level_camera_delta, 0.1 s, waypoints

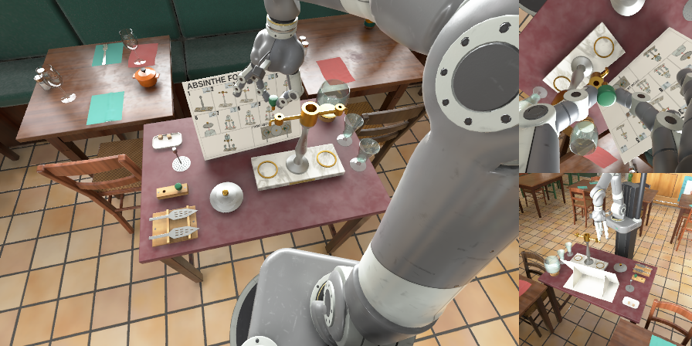R 38 454 499, -3 100 2, -85 -3 52, 18, tips 0 -21 175, 30 95 177, 0 20 178, -30 95 176. Base. Camera 1585, 0 86 51, 100 0 0

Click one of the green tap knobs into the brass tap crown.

R517505503499501499486t500520492i500500500m500469486r500500500 B499500500
